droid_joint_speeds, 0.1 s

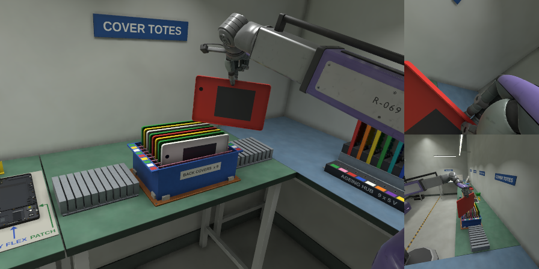R joints -7 102 135 -45 -73 51, 758 -40 354, 11 -28 -95, 70 -66 27, 0, tips 15 40 121, 23 53 121, 6 53 122, -8 29 65, -17 31 57. Torso joints 691. Base. Camera 51 597 539, 74 -55 -38, -57 -82 9

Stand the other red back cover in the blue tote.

[-0.15, 0.05, -0.173, 0.52, 0.61, -0.78, 1.00, 0.000, 0.000, 0.000, 0.000, 0.000, 0.000, 0.000, 0.000, 0.000, 0.000, 0.000, 0.000, 0.000, 0.000, 0.000, 0.000, 0.000, 0.000, 0.00]
